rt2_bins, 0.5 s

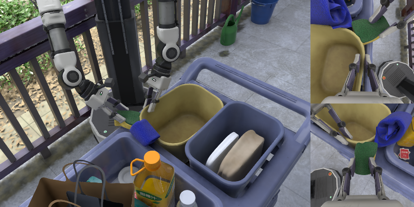R 684 90 963, 14 69 -71, 98 -19 1, 36. L 648 188 955, 38 -37 -85, -70 -71 -1, 11. Camera 1373 235 1699, -70 -2 -71, 3 100 -6

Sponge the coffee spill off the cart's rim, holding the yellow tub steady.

0 115 108 165 132 129 158 164 128 129 128 128 128 128 234
